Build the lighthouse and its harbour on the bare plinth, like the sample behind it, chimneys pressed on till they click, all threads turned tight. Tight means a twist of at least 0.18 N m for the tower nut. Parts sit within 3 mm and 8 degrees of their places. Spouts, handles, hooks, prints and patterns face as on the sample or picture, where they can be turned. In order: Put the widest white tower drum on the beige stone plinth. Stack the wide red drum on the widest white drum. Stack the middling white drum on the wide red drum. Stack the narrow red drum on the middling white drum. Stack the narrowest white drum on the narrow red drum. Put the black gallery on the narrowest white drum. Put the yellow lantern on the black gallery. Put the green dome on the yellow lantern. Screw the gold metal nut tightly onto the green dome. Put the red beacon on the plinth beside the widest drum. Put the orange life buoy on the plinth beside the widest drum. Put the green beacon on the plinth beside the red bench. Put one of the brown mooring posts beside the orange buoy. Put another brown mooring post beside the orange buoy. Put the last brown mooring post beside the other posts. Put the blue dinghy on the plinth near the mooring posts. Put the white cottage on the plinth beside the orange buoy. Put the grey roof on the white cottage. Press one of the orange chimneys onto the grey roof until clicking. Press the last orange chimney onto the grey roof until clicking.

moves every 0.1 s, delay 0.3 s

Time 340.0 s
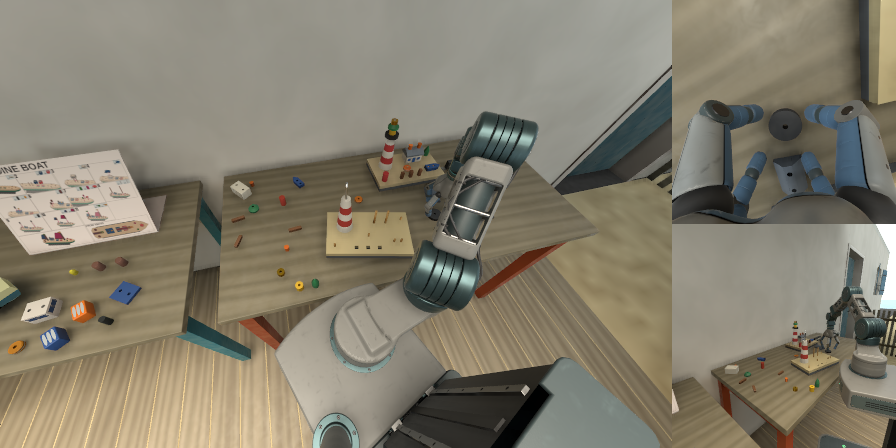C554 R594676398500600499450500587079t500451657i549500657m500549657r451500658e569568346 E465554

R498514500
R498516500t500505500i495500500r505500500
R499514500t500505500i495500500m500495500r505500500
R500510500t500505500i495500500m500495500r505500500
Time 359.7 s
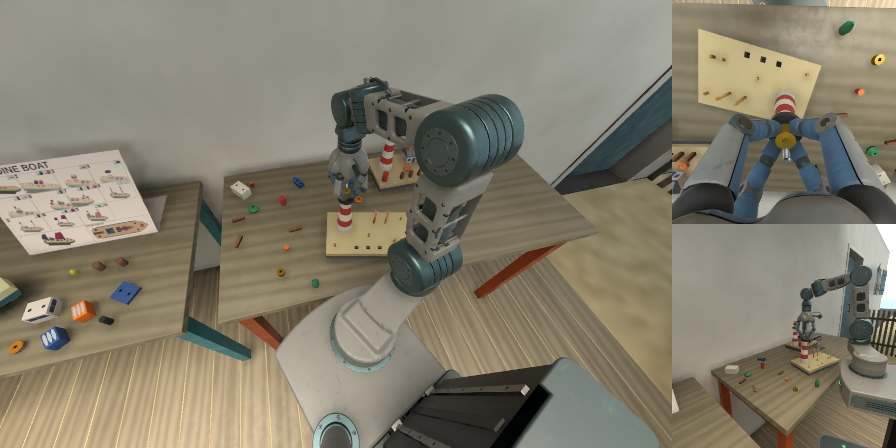C554 R505634379500600500414500550019t500481657i522500658m500520657r483500658e538547319 E465554

Rt500499500i501500500m500501500r499500500
Rt500497500i503500500m500503500r497500500
Rt500496500i504500500m500504500r496500500
Rt500487499i512500499m500512499r485500499
Rt500481500i518500499m500518500r479500499
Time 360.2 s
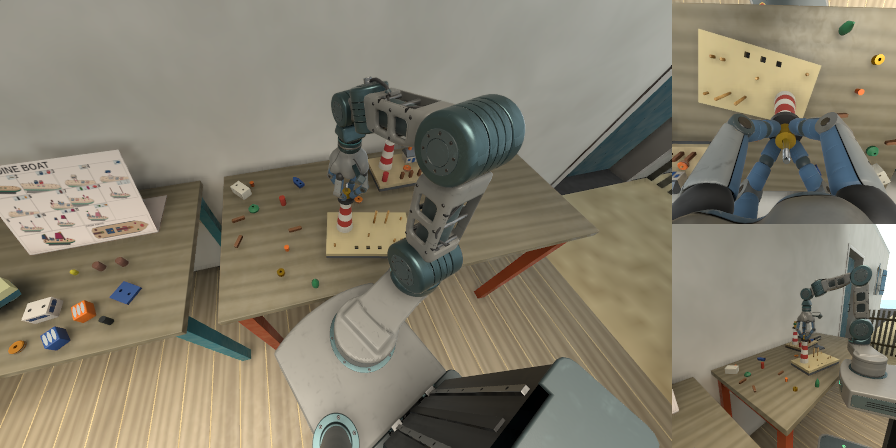C554 R505634379500600500414500550021t500480657i523500658m500521657r482500658e538547319 E465554

Rt500485500i513500499m500515500
Ri507500500r490500500
Rr497500500
hold
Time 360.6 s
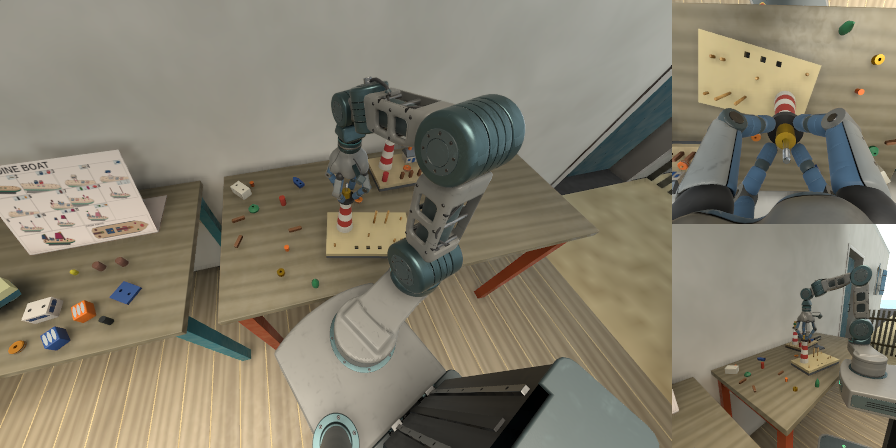C554 R505634379500600500414500550045t500468657i533500658m500531657r469500658e538547319 E465554

R500493500
R500482500
R498474502500498500500
R496471506499496500500
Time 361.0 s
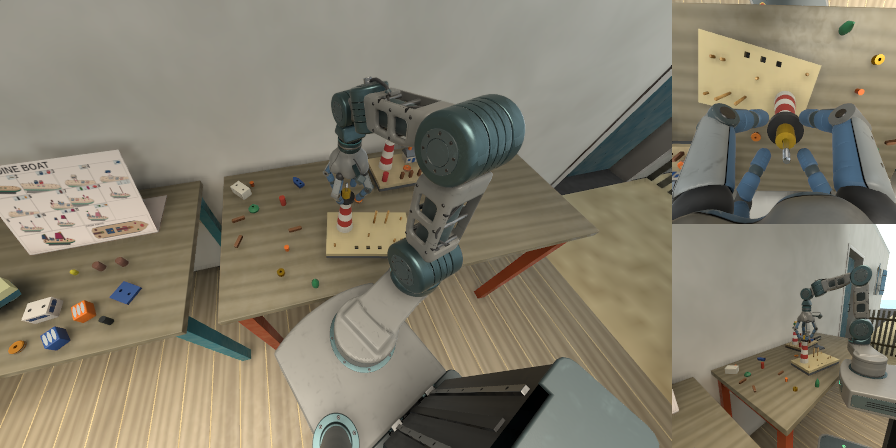C554 R505634379500600500414500550061t500460657i540500657m500540657r460500657e538547319 E465554

R495474508499495500500
R495480507500495500500
R497488504500497500500
hold
